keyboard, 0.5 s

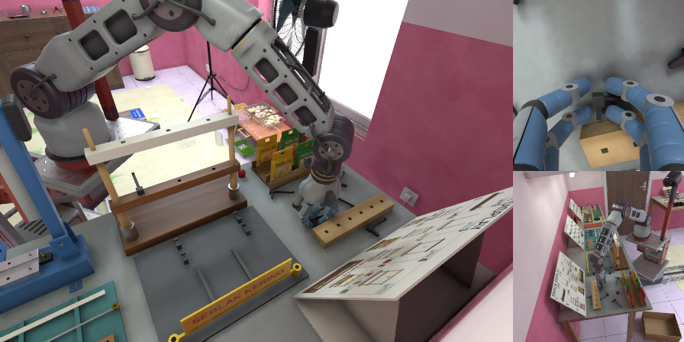R 153 556 485, -2 100 6, 96 0 29, 15, tips 19 -16 147, 18 15 147, -18 16 146, -18 -16 146. Base. Camera 572, 1 64 77, 100 -1 0

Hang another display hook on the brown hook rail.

> x15 thumb 0 8 0 index 0 -8 0 middle 0 -5 0 ring 0 5 0
